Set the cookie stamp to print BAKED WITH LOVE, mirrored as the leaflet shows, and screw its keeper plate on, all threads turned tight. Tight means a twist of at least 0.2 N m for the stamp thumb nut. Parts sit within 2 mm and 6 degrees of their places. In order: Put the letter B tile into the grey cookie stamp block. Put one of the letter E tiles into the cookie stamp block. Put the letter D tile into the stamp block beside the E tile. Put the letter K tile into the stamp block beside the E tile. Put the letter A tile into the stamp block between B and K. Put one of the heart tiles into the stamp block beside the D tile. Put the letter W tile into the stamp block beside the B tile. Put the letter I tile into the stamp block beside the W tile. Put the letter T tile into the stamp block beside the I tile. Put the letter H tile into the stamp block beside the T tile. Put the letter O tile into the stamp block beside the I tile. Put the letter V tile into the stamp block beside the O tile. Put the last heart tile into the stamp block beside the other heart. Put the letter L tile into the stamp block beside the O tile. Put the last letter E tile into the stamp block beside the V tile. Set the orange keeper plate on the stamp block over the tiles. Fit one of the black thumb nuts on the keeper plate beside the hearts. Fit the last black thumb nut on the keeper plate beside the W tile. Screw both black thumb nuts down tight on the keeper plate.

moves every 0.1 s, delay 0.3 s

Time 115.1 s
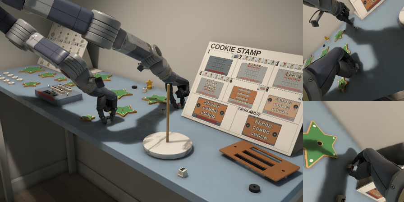C520 R523612557518596480574500567007t515532625i515565625m506543574r490540566l479539559e458530487 L456612519500600500428500430005t515468625i515439626m506456575r490460566l479461559e378544551

R498499500t500504498i500496498 Lt502481493i503518493
Rt501511496i502490496m500500498r500500497l500501498 Lm500500497r500500497
R498499500t502517493i503484494m500500497l501500497 Lm500500497r500500497l501499498
R498497500m500500497r500500497l501501497 L499498501m500500497l501499498
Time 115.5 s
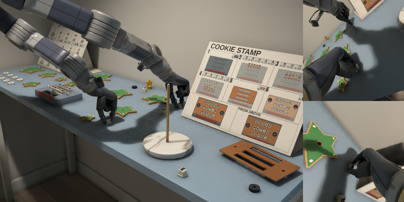C520 R523612557518596480574500567003t515535625i516562626m506543574r490540566l479539559e458530487 L456612519500600500428500430003t515467624i516441625m506456572r490460564l479461557e378544551

R498494500m500500497r500500497l501501497e502495501 L498495501m500500497r500500497l501499498
R499487499i501484494m500500497r500500497 L498487500m500500497r500500497l500500498
R499480499m500500497r500500497l500500498 L498480500
R498475500m500500497r500501497l500500498 L498473501m500500497r500499497l500500498
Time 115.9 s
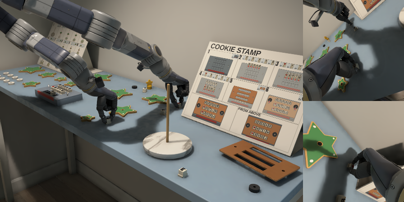C520 R523611557518596480574500567002t516536624i517562625m506544570r490540562l479540556e459529486 L456612519500600500428500430003t515466624i517441626m506456569r490460561l479460555e378544551

R498472500 L495469504
R498473500m500500497r500501497l500501498 L482472517500500501500t503482494m500500497l500499498
R498476500e505487496 L467480530500500502500e484515540
R498485500m500500497r500501498 L458490538500500502500m500499498r500499499l500499499e474520544
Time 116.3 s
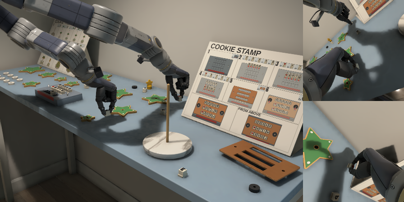C520 R523602557518596480574500567002t516536624i515561625m506544567r490541559l479540553e461525482 L456601520500600500428500430003t515466624i517441626m507456565r490460558l479460552e378543556

R498494501 L455497541501500503500e467522540
Rm500501498r500501499l500501499 L455500541501500503500e462522535
L455501540501500503500r500498499e457521531
L455501540501500503500e453520526
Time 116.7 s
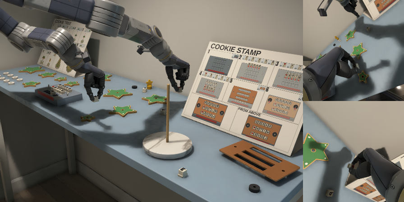C520 R522595557518596480574500567002t516536624i515562625m506544564r490542557l478541551e462521481 L440595535498600500428498430003t515466624i517441626m507455563r490459556l478458551e368552574

L455501540501500503500e450518521
L455501540501501503500e447515517
L456501540501500503500e445512512
L458500538501500503500e448508510
